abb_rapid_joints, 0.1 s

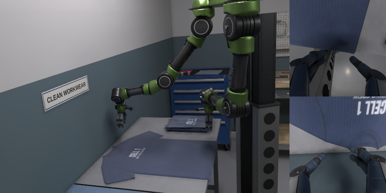R joints 25 32 50 -41 -82 -82, 569 -534 148, 5 -3 -100, 44 90 0, 60, tips 0 -39 146, 12 38 147, -12 38 147. L joints -90 3 91 19 -58 149, 50 -248 148, 0 0 -100, -44 -90 0, 60, tips 0 39 146, 12 -38 147, -12 -38 147. Torso joints 816. Base. Camera 707 1365 805, -16 -96 -25, -98 18 -9
T_ROB_R: MoveAbsJ [25.5,31.7,50.0,-40.8,-81.6,-82.2], vmax, fine, tool0;
T_ROB_R: g_MoveTo 59.5;
T_ROB_R: Set_thumb [0.0,-38.9,145.7];
T_ROB_R: Set_index [11.5,37.7,146.6];
T_ROB_R: Set_middle [-11.5,37.7,146.6];
T_ROB_L: MoveAbsJ [-90.2,3.3,90.5,19.0,-58.3,149.1], vmax, fine, tool0;
T_ROB_L: g_MoveTo 59.7;
T_ROB_L: Set_thumb [0.0,38.8,145.7];
T_ROB_L: Set_index [11.5,-38.0,146.8];
T_ROB_L: Set_middle [-11.5,-38.0,146.8];
Set_torso [816.2];
Set_base [0.0,0.0,0.0];

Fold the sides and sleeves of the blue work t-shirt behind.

T_ROB_R: MoveAbsJ [25.6,32.0,48.9,-40.9,-80.9,-81.7], vmax, fine, tool0;
T_ROB_R: g_MoveTo 59.9;
T_ROB_R: Set_thumb [0.0,-39.6,144.9];
T_ROB_R: Set_index [11.5,37.7,146.4];
T_ROB_R: Set_middle [-11.5,37.7,146.4];
T_ROB_L: MoveAbsJ [-90.1,3.3,90.0,19.2,-57.7,148.8], vmax, fine, tool0;
T_ROB_L: g_MoveTo 60.1;
T_ROB_L: Set_thumb [0.0,39.1,145.7];
T_ROB_L: Set_index [11.5,-38.4,146.9];
T_ROB_L: Set_middle [-11.5,-38.4,146.9];
Set_torso [812.2];
Set_base [-0.1,0.0,0.0];
